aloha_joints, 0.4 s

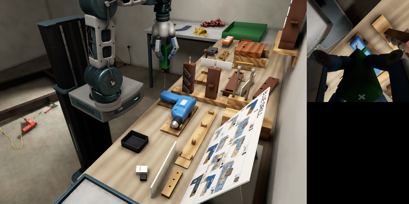R joints 35 -116 -1 99 5 81 67, 256 226 267, 2 2 -100, 99 15 2, 34, tips 0 -25 156, 28 0 157, 0 29 157, -25 0 157. Torso joints 575. Base. Camera 803 -538 624, -53 65 -55, 79 61 -3
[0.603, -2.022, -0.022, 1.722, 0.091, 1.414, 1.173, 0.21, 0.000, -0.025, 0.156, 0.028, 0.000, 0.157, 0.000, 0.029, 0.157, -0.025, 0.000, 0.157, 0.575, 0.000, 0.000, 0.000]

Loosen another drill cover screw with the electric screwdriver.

[0.612, -2.015, -0.021, 1.725, 0.062, 1.407, 1.186, 0.12, 0.000, 0.014, 0.128, -0.027, 0.000, 0.108, 0.002, -0.026, 0.109, 0.026, 0.000, 0.109, 0.575, 0.000, 0.000, 0.000]
